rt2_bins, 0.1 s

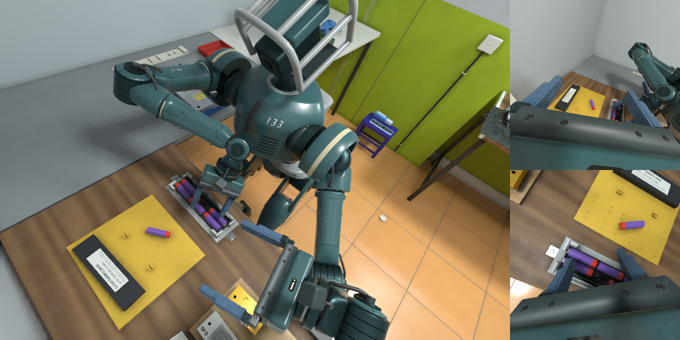R 344 67 73, 51 7 -85, 60 -74 30, 74. L 453 252 306, 28 -95 -16, -96 -29 2, 110. Base. Camera 567 331 715, -52 -34 -78, -70 70 16

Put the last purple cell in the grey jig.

0 133 125 128 110 127 164 84 128 128 128 128 128 128 0 128 128 128
